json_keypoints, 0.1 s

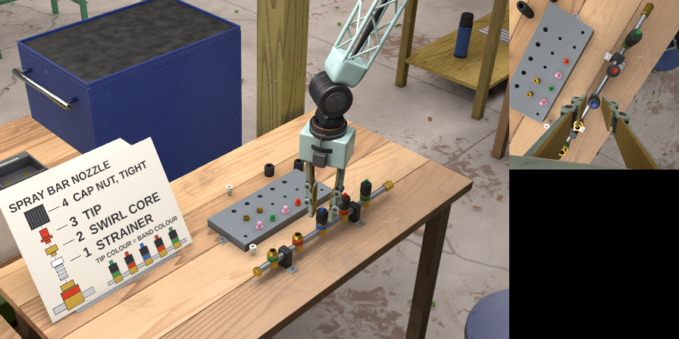R 769 191 109, 0 0 -100, -93 36 0, 39. Base. Camera 890 1667 1248, 3 -82 -57, -100 -4 0
{"arm": {"points": [768.9, 191.6, 228.8, 796.5, 180.5, 108.8, 741.1, 201.8, 108.7]}, "base": [0.0, 0.0, 0.000]}

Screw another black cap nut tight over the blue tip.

{"arm": {"points": [768.7, 191.6, 229.0, 798.5, 190.6, 109.0, 739.1, 191.7, 109.0]}, "base": [0.1, 0.1, 0.000]}
